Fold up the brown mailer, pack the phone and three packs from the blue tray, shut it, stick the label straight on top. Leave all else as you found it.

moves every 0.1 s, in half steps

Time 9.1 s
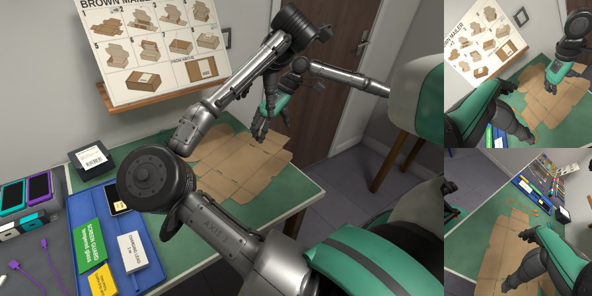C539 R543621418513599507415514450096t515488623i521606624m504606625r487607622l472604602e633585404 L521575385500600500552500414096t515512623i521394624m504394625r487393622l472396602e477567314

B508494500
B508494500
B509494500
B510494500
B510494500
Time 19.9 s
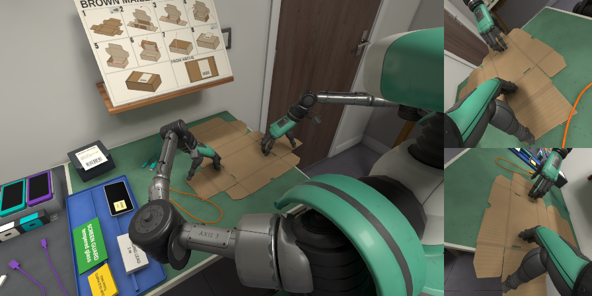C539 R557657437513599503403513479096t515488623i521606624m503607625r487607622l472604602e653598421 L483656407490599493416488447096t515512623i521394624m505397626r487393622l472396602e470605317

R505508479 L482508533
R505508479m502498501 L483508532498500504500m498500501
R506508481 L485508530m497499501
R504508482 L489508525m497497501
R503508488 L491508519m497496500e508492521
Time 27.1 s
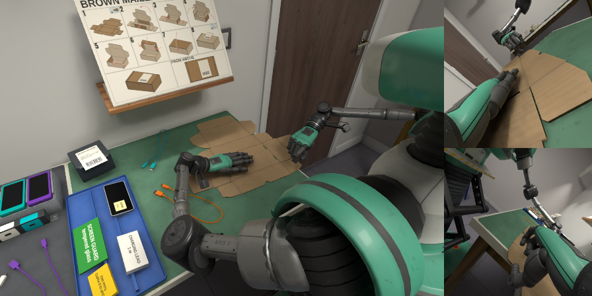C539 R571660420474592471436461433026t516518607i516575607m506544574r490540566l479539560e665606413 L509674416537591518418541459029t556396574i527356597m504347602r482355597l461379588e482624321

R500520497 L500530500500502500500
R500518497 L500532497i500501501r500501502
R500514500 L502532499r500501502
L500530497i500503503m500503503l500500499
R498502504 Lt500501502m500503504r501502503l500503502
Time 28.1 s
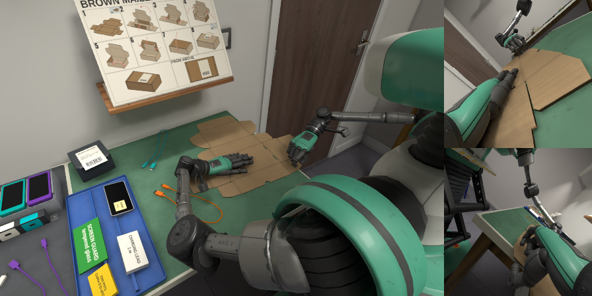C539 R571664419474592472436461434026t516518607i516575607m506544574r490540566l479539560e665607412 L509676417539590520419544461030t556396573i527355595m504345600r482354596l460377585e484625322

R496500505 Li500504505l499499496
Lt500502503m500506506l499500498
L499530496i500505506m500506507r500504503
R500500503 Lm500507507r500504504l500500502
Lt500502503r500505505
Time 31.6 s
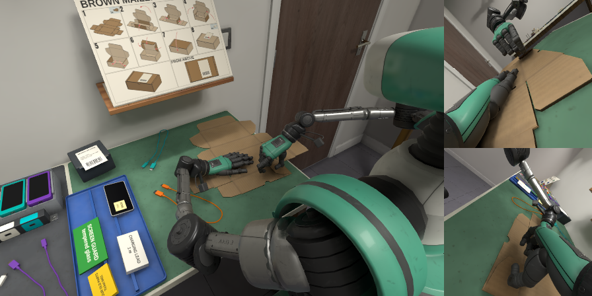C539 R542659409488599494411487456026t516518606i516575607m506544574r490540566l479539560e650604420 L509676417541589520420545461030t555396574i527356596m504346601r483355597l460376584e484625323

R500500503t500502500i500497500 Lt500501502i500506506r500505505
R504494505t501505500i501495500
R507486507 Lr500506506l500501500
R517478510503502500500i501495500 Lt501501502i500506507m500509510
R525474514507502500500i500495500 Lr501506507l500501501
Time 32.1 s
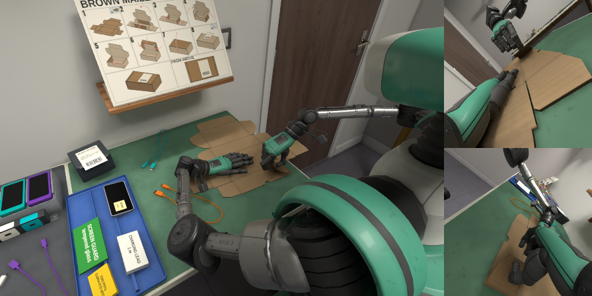C539 R545656410488599495411487457018t517523606i517569607m506544574r490540566l479539560e653603419 L509676417541589520420545461030t556396574i527356596m504346602r482355597l461377585e484625323

R528478515513502501500i500495500 Ll499500500
R529488513518500502500t500503500i500495500 Lt502502502
R528496512520500500500t500504500i500495500m500500501 Lt501501502m501508509r501505506
R528498512520502500500t501504500i501495500 Li500506506m501509509
R527498510521502502500t501504500i501495500
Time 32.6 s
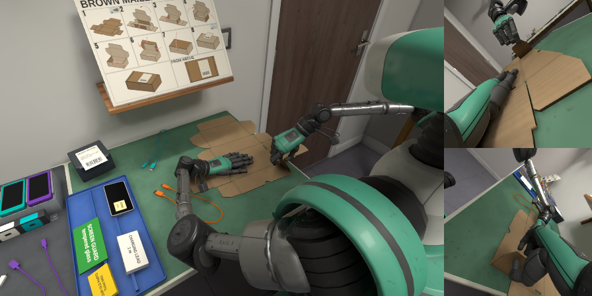C539 R553653413487598512410493456010t517527606i518562608m506544574r490540566l479539560e661599417 L509676417541589520420545461030t555396574i527356597m505346602r483355598l460377585e484625322

R528498512521502502500t501504500i501495500 Lm500511510r500504505
R528498512521500502500t500504500i500495500 Li499506506m500508508r500505505
R527498510520500500500t500504500i500495500 Lm500509509r500506506
R521498509517500500500t500504500i500495500 Lr500508507
R515500507513502501500t500504500i501495500 Lr500505505
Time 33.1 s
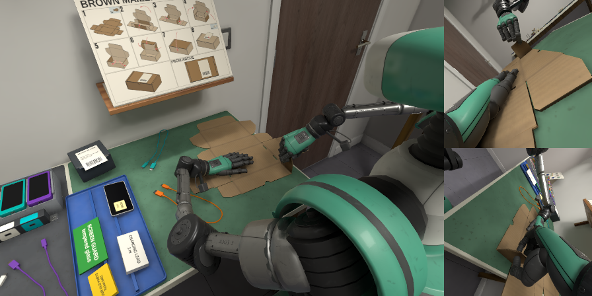C539 R560652416486595529410500456001t518533607i519554608m506544575r490540566l479539560e669596414 L509676417541589520420545461029t555396574i527357597m504347602r482355598l460377585e484625323

R506500505t500504500 Li500506507
Rt500504500i500497500 Lm500509509
Rt500504500
Rt500503498i500496498m500500499
Rt501510493i502489492m500500497r500501498l500500498 Li499506506
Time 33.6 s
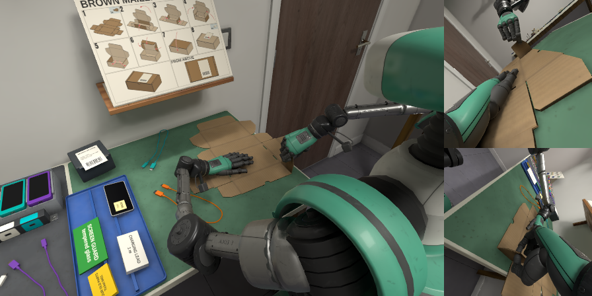C539 R560652416485594530410500457000t518537607i519552609m506544574r490540566l479539560e670595413 L509676417541589520420545461030t555396574i527356597m504346602r482355597l460377585e484625323

Rt502517488i504482486r500500497l501500497
R496500505499500498500t503519486i505481484m500500497r500500497
R495496511498500497500t502520487i504480484m500500497r500500497l501501497 Li499507507
R492492520495500496500m500500497r500500497
R488488531492500496500m500500497r500500497l500500498
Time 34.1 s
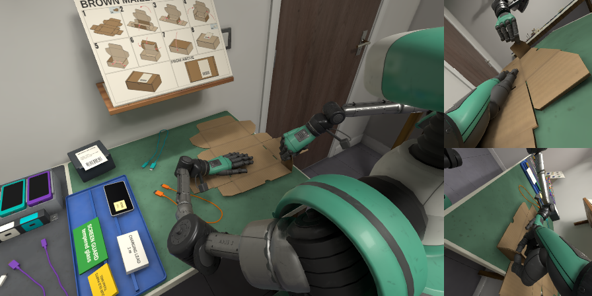C539 R559651418487595528410500456000t518538606i519551608m506544569r490540561l479540555e669595414 L509676417541589520420545461029t555396574i526356597m504346602r482355597l460377585e484625323

R482488537488500494500t503520487m500500497r500500497l500500498 Li500507507
R480488541487500492500e467494519
R480492544487502492500m500500497r500501497l500501498
R478496545487502492500
R479504542485500493500m500500497l500501498 Li502507507m504509510r503505506
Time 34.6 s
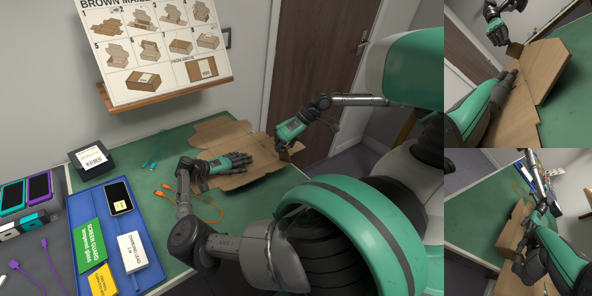C539 R555649426493598516410500456000t517537606i519551608m506544565r490541557l479540553e662595418 L509676417540589521421545459029t555396575i525357597m502347602r480355597l460377585e484625322

R480512544485500493500 Li503507507
R482522543486500491500m500501498r500501499l500501499 Lr504505505
R482530540487502492500 Lt502502501m505510509
R486536532490500493500 Lt503502501i503507508r504505505
R490538524494500495500r499502499l500501499 Li503507508
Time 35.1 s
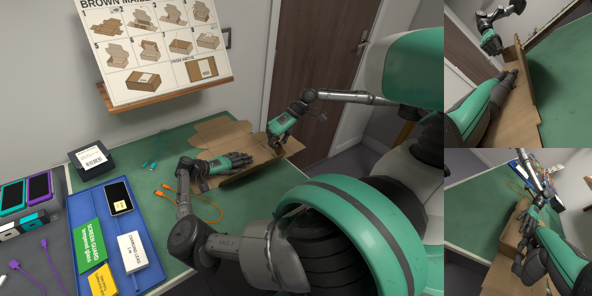C539 R551652434497600505410500456000t518537606i519551607m506545563r490542556l478541551e653598421 L509676417540589521421545459030t555396574i526357597m504347602r482355597l460377585e484625322

R494534516 Lt501501501i503507507m504509509r503505506
R495530511 Lt501501501m504510510
R497524507 Lm503510510
R500520503
hold
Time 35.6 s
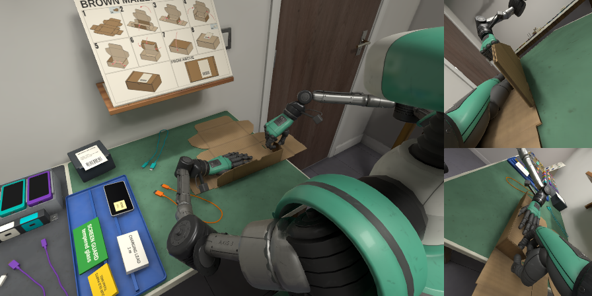C539 R550654436498600505410500456000t518537606i519551607m506545563r490543556l478542551e650599421 L509676417541589521421545460030t556397574i528357597m505347602r483355598l460377585e484625322

Li501507507r501505505
hold
Rt502516490i503485489 Li500506507m502510510
R503510498t500506497i501494497 Lt500501501
R503508498t500499500i500500501
R503502498t500498500i500501500 Lt501501501m501510510r500505505
R502496496t500498500i500502500 Lt503502501
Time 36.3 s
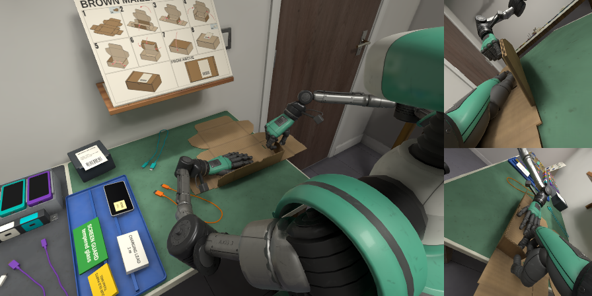C539 R551654435498600504410500456000t518535606i519552608m506545563r490543556l478542551e650599421 L509676417541589520420545460030t555396574i527356597m505347602r483355597l460377585e484625322

R502482496t500497500i500503500 Li500506506
R502468496t500494501i499508500m500499502r500499501l500499501 Lt502501501r500505506
R501438502t499490501i498514500m500499506r500499502l501497503e504474505 Lt503502501
R501418514498502501500t499486500i498517500m500498507r500498506l500499504e502466506 Lt502501501i500506507
R498434548492510513500t498488501i498516500m500499507r500499504l501498504 Lt501501501i500506507
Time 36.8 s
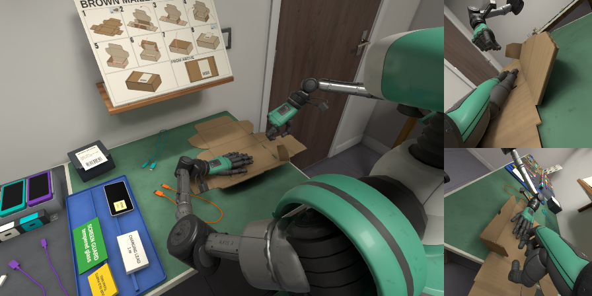C539 R552640436497600504410499457018t517522607i517568608m506543569r490541560l478540554e652594422 L509676417541589520420545460030t556396574i527356597m505347602r483355598l460377585e484625322

R492472582486518525500t499492500m500500506r500497504l501499505 Lt501501501r500505505
R491514607481526536500t499498500r500499505l501499504 Lt499501501i500505505m501509510
R488540617481530538500l501500504 Lt499501501
R486562614482528537500r500501503l500500502
R481570600486522532500m500500501 Lt500501502i500507506
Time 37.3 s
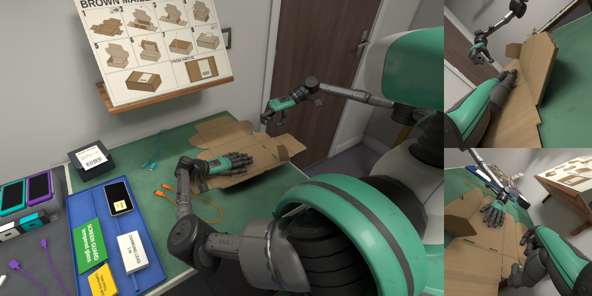C539 R548646461468594493408467480026t516518607i517576608m506543574r490540565l479539559e650602420 L509676417540589520420545460029t553396574i527356597m504346602r482355597l460377585e484625322

R481572570493514517500r500500501e450540499 Lt502501502
R483564542497506507500e456524500 Lt501501502
R490538520 Lt499500501i500506506
R496518508 Lt497500501i500505506
R498504504
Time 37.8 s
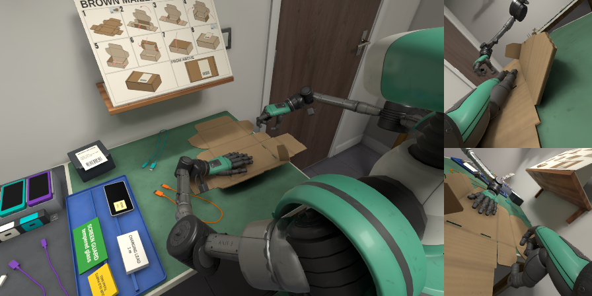C539 R546656469462592493409461484026t516519607i517576608m506543574r490540566l478539559e641608420 L509676417540589521420545460029t553396574i526356596m504346602r482355597l460377585e484625322

Li500506507m502509509
Li501507508
R497508502 Lt499501502r501505505
R496518501 Lm503509509
R494534499
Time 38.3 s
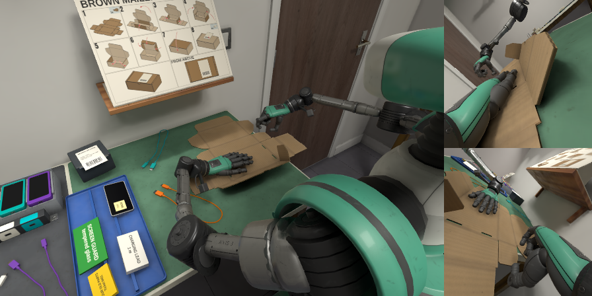C539 R545658469462592493409461484026t516519607i517576608m506543574r490540566l478539559e640609420 L509676417541589521420545461029t553396574i526356597m504347602r482355597l460377585e484625322

R490548497 Lt500500501i501506507r502505505
R481544494500500497500 Lr502505506
R469526488 Lt499500501i501507507
R465502486502498486500 Lt497500501i501509509
R468486486507496468500 Lt496500501r502505505
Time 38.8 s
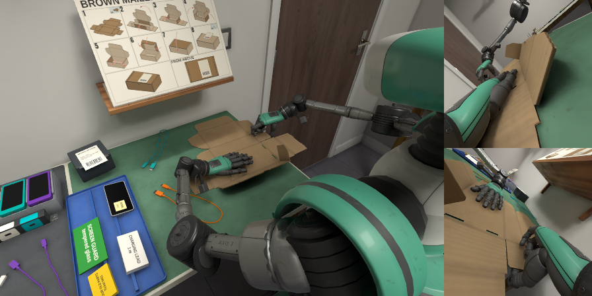C539 R540664466468595493407468483026t516518607i517576608m506543574r490540566l478539559e636612419 L509676417541589521420546460029t553395574i527356597m504347602r482355598l460377585e484625322

R472468488509492461500 Lt498500501i501507506
R472456485508486467500 Li501506505
R466454480503478480500 Li501506506
R460460475501474492500t501501499e447470506 Li501507507m503509509
R452474471500472497500
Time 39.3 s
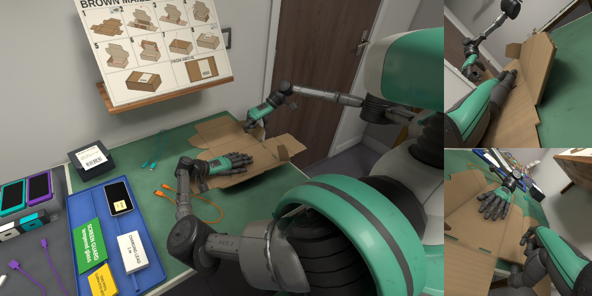C539 R533655461488599495407487467026t516518607i517576608m506543574r490540566l478539559e625601423 L509676417540589521420545460029t552395574i527357596m504346602r482355597l460377585e484625322

R448488469500472500500
R445506468500478500500
R446522470500486500500
R455532478 Li500508508
R470534485499498498500
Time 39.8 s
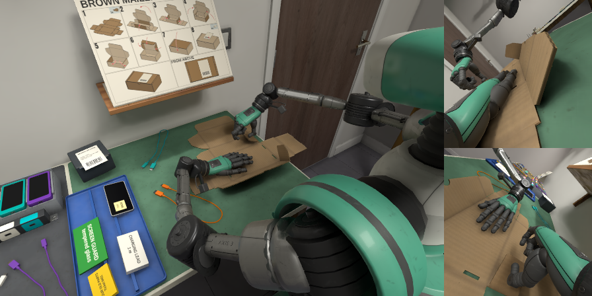C539 R521658453489599494412487454026t517519606i517576608m506543574r490540566l478539559e610601420 L509676417540589521420545460029t552395574i527357596m504346602r482355597l460377585e484625322

R483526493
R492514499
Rt499500500 Li501508509m503510509r501504506
hold
Li501508508
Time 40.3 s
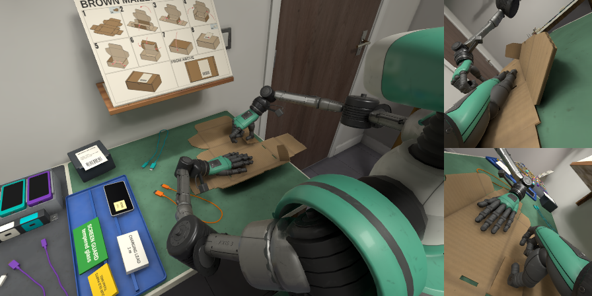C539 R519660452489599493412487454026t516519606i517576608m506543574r490540566l478539559e607602419 L509676417540589521420546460028t552395574i527356597m504347602r482355598l460377585e484625322

Rt500502500i500497500 Lm503510510r501506507
R501498504t501504500i500495500 Lm503511510r501507507
R505492506i500495500 Lr501508508
R511482509i501495500 Lm503511510
R517478513i500495500 Lm503511511r501505505
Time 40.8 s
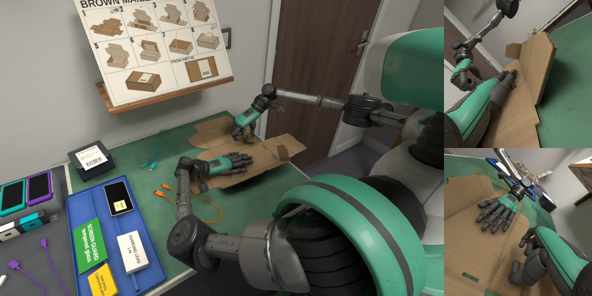C539 R521657453489599494412487454018t517523606i517569608m506543574r490540566l478539559e609602419 L509676417541589521420546461028t552395574i527357597m504347602r482356598l460377585e484625322

R522482516500500497500i500495500 Lr501503503
R523488518502500496500t500503500i500495500
R524494520504500492500t500504500i500495500 Lm503510510
R524496522504500492500i501495500 Li500507508
R525500521503500490500t501504500i501495500e505484506
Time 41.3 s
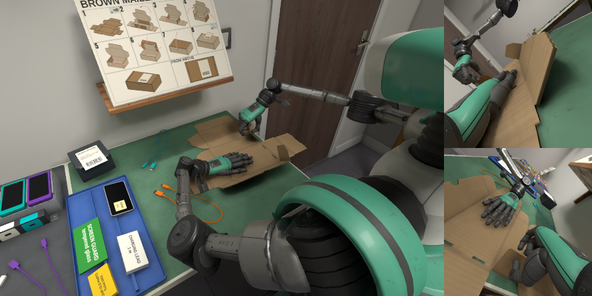C539 R528654458494600496412493454011t517527606i518562608m507543574r490540566l478539559e613599421 L509676417541589521420546460029t552395574i527356597m504347602r482355597l460377585e484625322

R526500523503500490500t501504500i501495500
R525500521504500492500t500504500i500495500
R524500522504500492500t500504500i500495500 Li501507507
R520502518503500493500t500501500i501495500 Li501507508
R513502515501500494500t500498500i501495500 Li501507507
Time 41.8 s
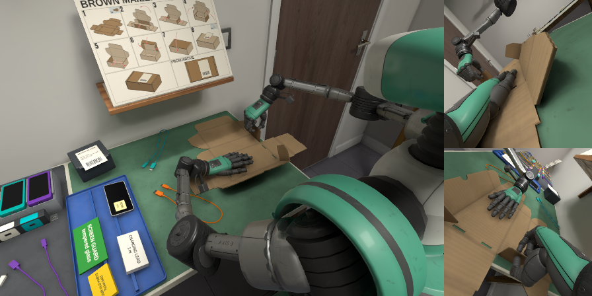C539 R534654462500600499411500454002t518532606i519554608m507543574r490540566l478539559e614597422 L509676417541589521420545460029t552395574i527356597m504347602r482355597l460377585e484625322

R507502510t500501500i500498499 Li501506507
Rt501510496i501493495m500500498r500500498l501501499
Rt500502500i500498500m499500500r500501500l501500500 Lr501504504
Rt500502501r500500501 Li501507507
Rt501506498i501495498m500500499r500500499l500500499 Li501508508
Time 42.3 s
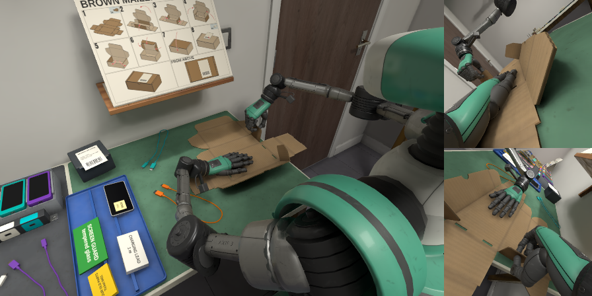C539 R535654463501600500411501454000t518534606i519551608m506543574r490540566l479539559e614596422 L509676417541589521420545460029t552395574i527356597m504347602r482355597l460377585e484625322

R500500500503500500500t502515492i503488491m500500497r500500497l500500498 Li501507507m503510511
R504498495506500501500t503519487i504484486l501500497 Li501506506r501504505
R509492486511500505500t502518488m500500497r500500497l501500497 Li501507506
R514488475513500508500t502521487i504482485m500500497r500500497
R518488467518500512500m500500497l500500498
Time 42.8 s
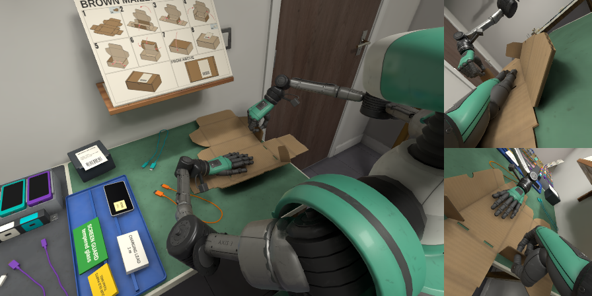C539 R537652460497600508411501454000t518537606i519550608m506544569r490540561l479539555e624597424 L509676417541589520420545461029t553395574i528357596m506346602r484355597l460377585e484625322

R519492464521500512500m500500497r500500497l500500498 Li499508508
R516498464521498512500i505481484m500500497l500501498e576494500 Li498508508r499504504
R512502469517498510500 Li497508508m499511511r498504504
R508506477509498506500i505480483m500500497r500501498l500501498 Li496508508r497505504
Li495508508m498511511r497505505
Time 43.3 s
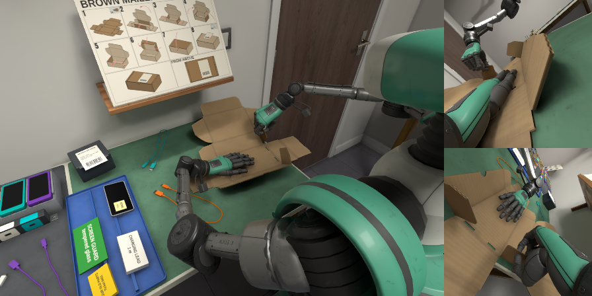C539 R540650454488597523411501453000t517537606i519551608m506544565r490541558l479540552e641596424 L510676416541589520419545463029t553395574i530357596m508346602r484355597l460377585e484625323

Lm497510510
R498510497499500498500m500501498r500501499l500501499 Li495508509m496510510r497505505
Li495508509r497505506
Li494508509m496510510
R500510497t504519487r499501499 Lt499501502i494508508m496510510
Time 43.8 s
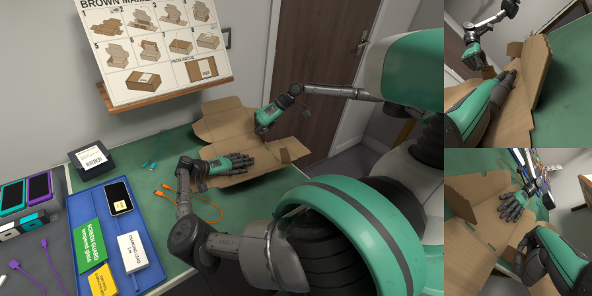C539 R540650453488596524411501454000t517537606i519551608m506545563r490542557l478541551e641596424 L510676416541589520419545463028t552395574i528356597m506346602r483355597l460377585e484625323

R504512492499500498500 Lm495510510
R509514486502504499500 Lr498505505
R515518477504508502500
R519522472507510503500
R521528470511508505500 Lm495510509
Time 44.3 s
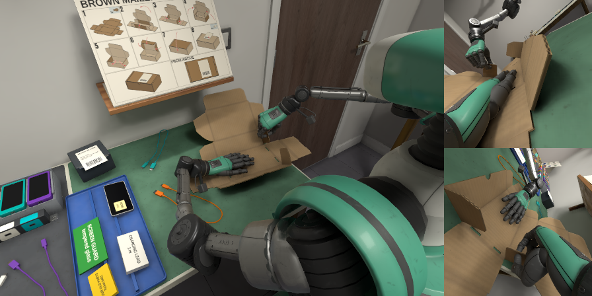C539 R543651449488595529409501459000t518537606i519551608m506545562r490542556l478541551e647596423 L510676416541589520419545464028t551395575i527357597m505346602r482355598l460377585e484625323

R519534472513504505500 Li494507508
R515538477512502503500
R512542482508500501500
R509542489506500501500 Li495508508m496510510
R507540493 Lt501501501
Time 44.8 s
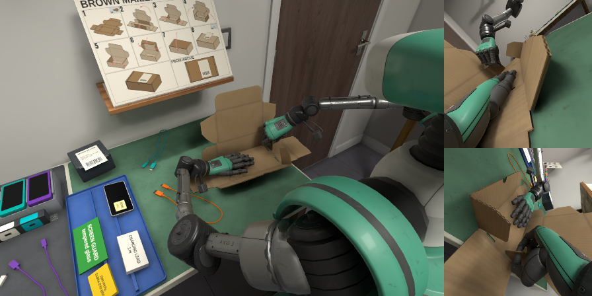C539 R546655443483591538409500460000t518537606i519550608m506546561r490542556l478541551e655597420 L510676416541589520419545464028t550395575i526356597m504347602r481355598l460377585e484625323

R504538499502502499500 Lr500504504
R504534502 Li496507507
Lt501500500
Rt503521486i504482484r500501499
hold
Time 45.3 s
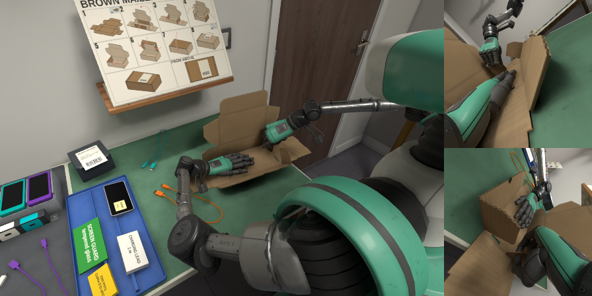C539 R547657441483590540408500460000t517536606i520550608m507546560r490543556l478541551e656597420 L510676416541589520419545463028t550394574i526356597m504347602r481355597l460377585e484625323

Lt501501501i496508508
Lr501504505
Li497508508
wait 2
Lr501504504
L494526502m497510510
L494514502
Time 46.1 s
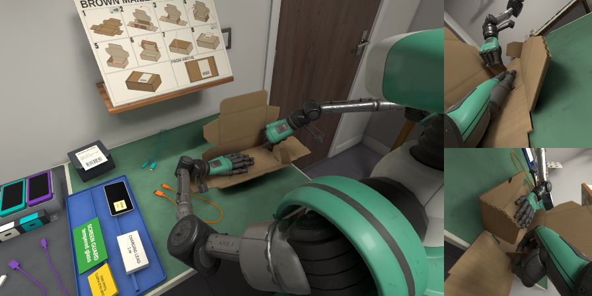C539 R547657441483590540408500460000t517536606i520549608m506546560r490543556l478541551e656597420 L510676416540589520419545463028t550395575i526357597m504347602r482355598l460377585e484625323

L492494503
L490468503
L480446500t503500500m498508508r501502502e472470481
L464430491498494504500t504501499i501500500m500506506r500498498e467464475
L444428481498494501500i503494494m502494494r500497496e465464468
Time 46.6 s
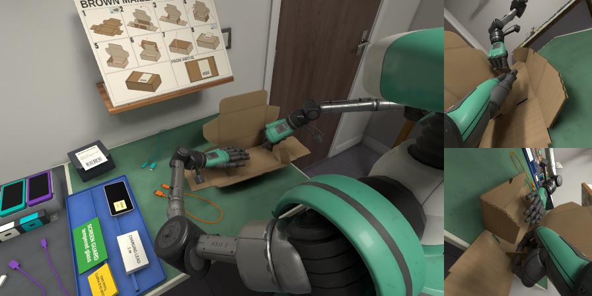C539 R546657442483590540408500460000t517536606i520550608m506546560r490543556l478541551e656597420 L505664414536591519419541459021t554396575i524363603m502357612r483358600l460377585e479621319

L426434472499494498500i503493493m503492493r500497497
L416440469499494498500t501500500m502492492r500498498
L413440469499492498500t501500500m501496495
L413440469499492498500m500497496
L413442469499492498500m500497496
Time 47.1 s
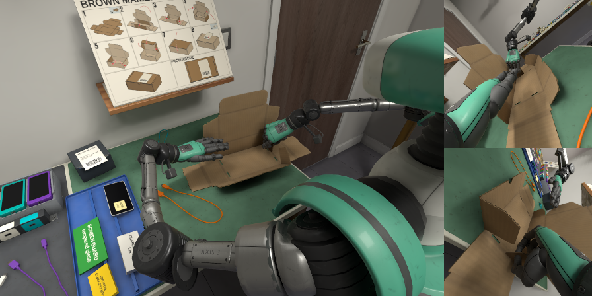C539 R546657442483590540408500460000t517536606i520550608m506546560r490543556l478541551e656597420 L484648406536591521422542454028t556396574i526357597m504349605r482355597l460377585e472614310

L413442469500494500500
L413442469500494500500e482462486
L420448471499494498500
L436456479499494498500
L459474488
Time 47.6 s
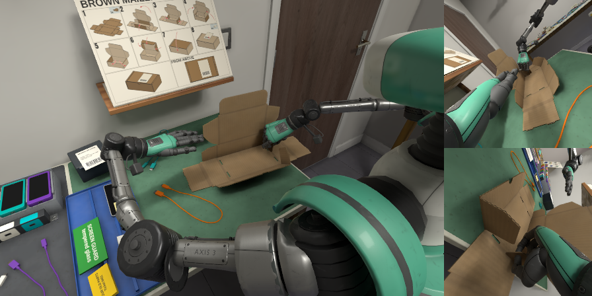C539 R546657442483590540408500460000t517536606i520549608m506546560r490543556l478541551e656597420 L465634398536590524425543450028t556396574i526357597m504350606r482355597l460377585e468606307

L480488497
hold
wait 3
L500502503
Lt500500501i501501501
Lt501505506i501508508m500519513r500507507l501501501
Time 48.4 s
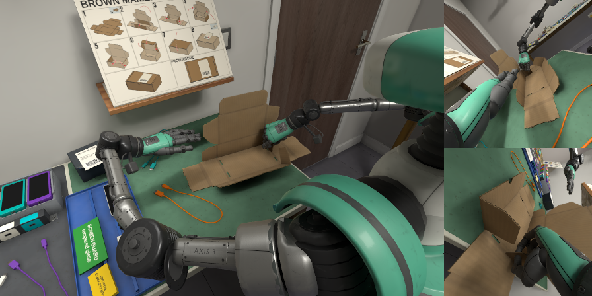C539 R546657442483590540408500460000t517536606i520550608m506546560r490543556l478541551e656597420 L464633398536590524424543450028t556396575i527357598m504350606r483355597l460377585e468605308

Lt497512513i502515513m501573518r503549524l503520515
Lt489518517i502526520m501606483r506596504l511563515
Lt479518513m501585445r507596457l517582483
Lt481512508i501514508m501538442r505557439l513562455
Lt488508503i500510505l510524458
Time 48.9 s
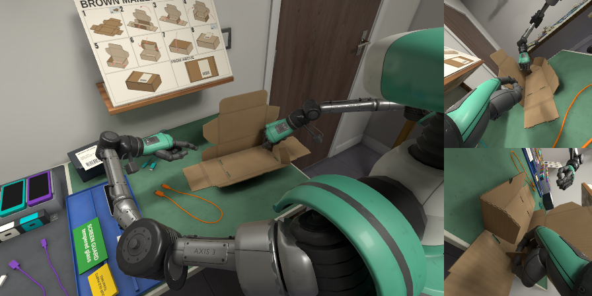C539 R546657442483590540408500460000t517536606i520549608m506546560r490543556l478541551e656597420 L464633398536590523424543450000t535418594i529385619m505460569r490463566l477464567e468605308

Lt497503501m500500491
Lt500503500m500500497r500499496l501499495
L497508507498496501500t500502501l500499496
L497522512497490502500t500502500l500499497
L495538521495482504500
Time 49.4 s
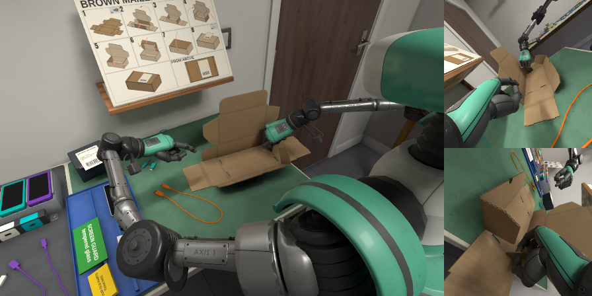C539 R546657442483590540408500460000t517536606i520550608m506546560r490543556l478541551e656597420 L463636399534591524426541446000t533421595i529390622m506460564r490462559l478462555e468605307

L494556529495474506500
L491566536493468507500
L490572537493466507500
L491570539493464507500
L493568542493466507500e506514498
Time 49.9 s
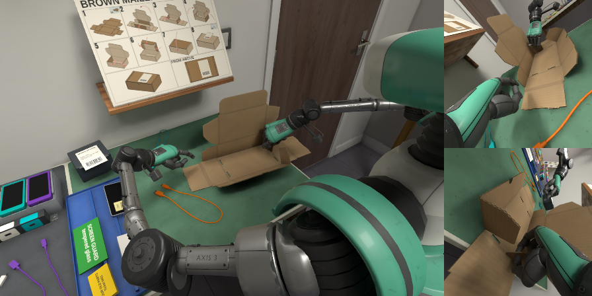C539 R546657442483590540408500460000t517536606i520549608m506546560r490543556l478541551e656597420 L461652407521594526442533426000t533422594i529390622m506460564r490462559l478462555e470610305

L502556548495472506500e505510511
L518532559498484504500
L537514555
L551504533502498499500
L558506498503498498500
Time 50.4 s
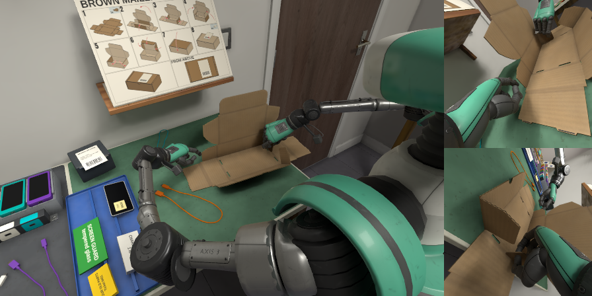C539 R546657442483590540408500460000t517536606i520550608m506546560r490543556l478541551e656597420 L469658417517595527450532420000t533422594i529390622m506460564r490462559l478462555e472613310

L553508464508498497500
L551510451509498496500i500499499
L560508457506498495500
L570506477502494496500e495490452
L575502495500490497500
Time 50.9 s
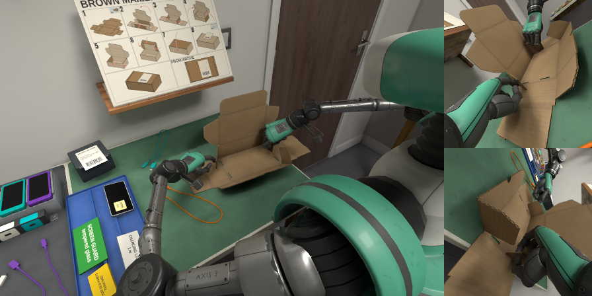C539 R546657442483590540408500460000t517536606i520549608m506546560r490543556l478541551e656597420 L484660408518593532454537419000t533422594i528391621m506460564r490462559l478462555e470613294

L573502516500486500500
L567502535500484500500
L557500548500486500500i502498499
L535500549502488499500i502498499
L518500536500492500500
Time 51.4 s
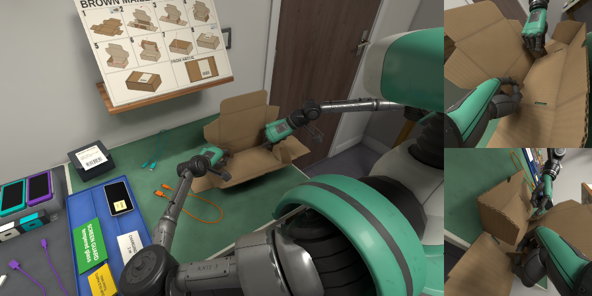C539 R546657442483590540408500460000t517536606i520549608m506546560r490543556l478541551e656597420 L497660417514593535464537414000t533422594i529391621m506460564r490462559l478462555e470613297

L504502519
L500500507500498500500i500499500
hold
hold
Li499498500
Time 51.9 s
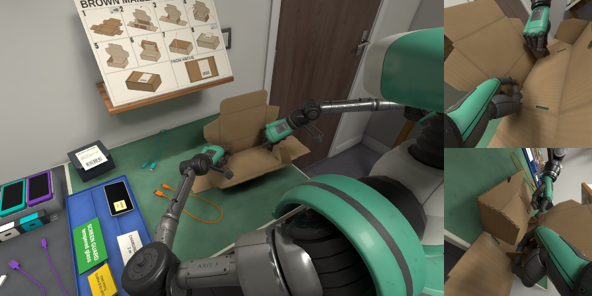C539 R546657442483590540408500460000t517536606i520550608m506546560r490543556l478541551e656597420 L498659418514593535465538414000t533422594i530390621m506460564r490462559l478462555e471614299

hold
L496504505
Li499498499
L496504505i499500500
Li499500500
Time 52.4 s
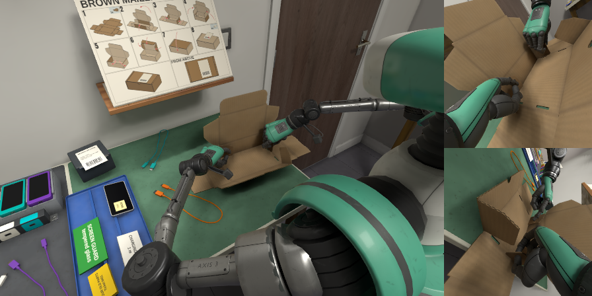C539 R546657442483590540408500460000t517536606i520549608m506546560r490543556l478541551e656597420 L498660418514593535465538414000t533422594i529389621m506460564r490462559l478462555e471614299

Li499500500
Li499500500
L498502501
L493502490500504500500
L485502476500506500500
L468502462498510501500
